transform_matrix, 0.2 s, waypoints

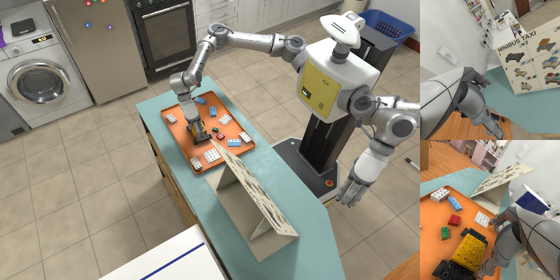R 687 -165 96, 0 1 -100, 10 100 1, 101, tips 9 -8 133, 26 110 135, 6 109 135, -11 44 71. L 424 459 291, 0 0 -100, -91 -42 0, 104, tips 9 10 133, 25 -112 135, 6 -113 135, -11 -113 131. Base. Camera 977 632 1089, -25 -55 -79, -88 47 -5
right matrix: -0.995 0.096 0.002 0.687 0.096 0.995 0.013 -0.165 -0.001 0.013 -1.000 0.096; gripper: 0.101; thumb: 0.009 -0.008 0.133; index: 0.026 0.110 0.135; middle: 0.006 0.109 0.135; ring: -0.011 0.044 0.071
left matrix: 0.422 -0.906 0.004 0.424 -0.906 -0.422 -0.003 0.459 0.004 -0.002 -1.000 0.291; gripper: 0.104; thumb: 0.009 0.010 0.133; index: 0.025 -0.112 0.135; middle: 0.006 -0.113 0.135; ring: -0.011 -0.113 0.131
base: 0.000 0.000 0.000

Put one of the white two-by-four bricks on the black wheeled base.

right matrix: -0.999 0.045 0.001 0.711 0.045 0.999 0.008 -0.120 0.000 0.008 -1.000 0.103; gripper: 0.084; thumb: 0.011 0.002 0.134; index: 0.026 0.100 0.135; middle: 0.006 0.101 0.135
left matrix: 0.422 -0.906 0.004 0.424 -0.906 -0.422 -0.005 0.460 0.006 -0.001 -1.000 0.290
base: 0.000 0.000 -0.001
